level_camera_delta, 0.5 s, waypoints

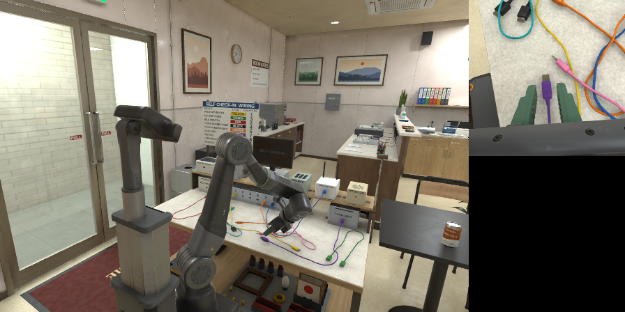R 165 604 1039, -47 77 44, 69 0 73, 26. Base. Camera 656, 0 24 97, 100 -2 0

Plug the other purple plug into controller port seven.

R491535506500499500500 B500500500
